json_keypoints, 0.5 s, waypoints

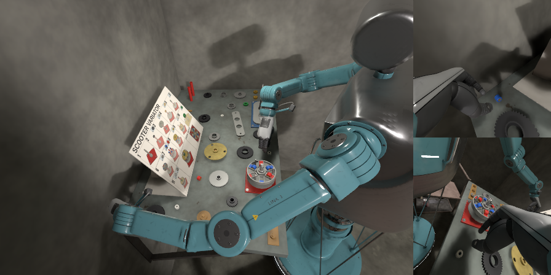R 332 43 74, -9 1 -100, -14 99 2, 10, tips 15 29 125, 15 65 126, 6 43 74. L 599 568 64, 20 -31 -93, -94 -32 -9, 13, tips 15 -27 124, 16 -66 125, 6 -44 74. Base. Camera 78 641 757, 51 -51 -69, -78 -62 -12
{"right": {"points": [343.3, 42.1, 193.5, 334.1, 27.9, 73.8, 330.0, 57.4, 74.3], "thumb": [15.0, 29.2, 124.7], "index": [14.9, 64.8, 125.9], "middle": [6.1, 43.2, 74.1]}, "left": {"points": [575.6, 605.2, 176.2, 583.6, 562.7, 63.0, 614.6, 573.4, 65.9], "thumb": [15.1, -27.3, 124.1], "index": [15.6, -66.5, 125.5], "middle": [6.4, -43.8, 74.2]}, "base": [0.0, 0.0, 0.000]}

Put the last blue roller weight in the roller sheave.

{"right": {"points": [343.4, 41.8, 193.5, 334.1, 27.7, 73.7, 330.0, 57.4, 74.3], "thumb": [15.2, 29.8, 124.8], "index": [14.8, 63.7, 125.8], "middle": [6.0, 43.3, 73.9]}, "left": {"points": [602.9, 581.0, 131.0, 611.6, 539.5, 17.5, 642.8, 550.5, 20.8], "thumb": [15.3, -26.8, 124.0], "index": [15.5, -66.2, 124.8], "middle": [6.3, -43.8, 74.3]}, "base": [0.0, -0.2, 0.000]}
